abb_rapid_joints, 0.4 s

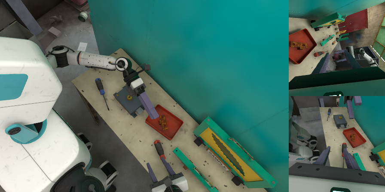R joints 51 115 -80 127 -39 42 -86, 297 -322 126, 30 63 -71, 90 -43 0, 56. L joints 60 16 -68 84 -61 50 22, 425 -181 201, -21 -93 -29, -16 -26 95, 64. Torso joints 342. Base. Camera 158 -332 1049, 33 26 -91, 69 -72 4
T_ROB_R: MoveAbsJ [51.4,115.3,-80.2,127.3,-38.8,41.9,-86.4], vmax, fine, tool0;
T_ROB_R: g_MoveTo 56.1;
T_ROB_L: MoveAbsJ [60.1,16.0,-67.8,84.1,-61.4,49.6,22.3], vmax, fine, tool0;
T_ROB_L: g_MoveTo 63.5;
Set_torso [341.9];
Set_base [0.0,0.0,0.0];

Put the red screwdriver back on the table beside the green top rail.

T_ROB_R: MoveAbsJ [51.5,115.5,-80.3,127.3,-38.4,42.3,-86.7], vmax, fine, tool0;
T_ROB_L: MoveAbsJ [60.1,16.1,-67.8,84.2,-61.5,49.6,22.3], vmax, fine, tool0;
